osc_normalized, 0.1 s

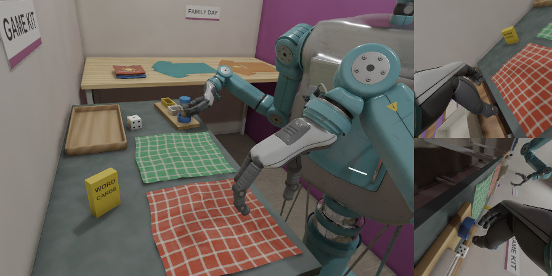R 265 -532 63, 84 -31 -45, 35 94 0, 30, tips 15 23 124, 21 67 125, 4 69 125. L 475 45 158, 1 2 -100, -97 26 0, 70, tips 15 -5 125, 21 -89 126, 4 -89 125. Base. Camera 749 239 425, -54 -71 -46, -82 58 7

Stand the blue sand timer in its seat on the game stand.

[0.000, 0.000, 0.000, 0.000, 0.000, 0.000, 0.69, -0.006, -0.022, 0.006, 0.001, 0.017, 0.006, -0.001, 0.007, 0.000, 0.000, 0.000, 0.000, 0.000, 0.000, 0.000, -0.45, 0.000, 0.000, 0.000, 0.000, 0.000, 0.000, 0.000, 0.000, 0.000, 0.000, 0.000, 0.000]
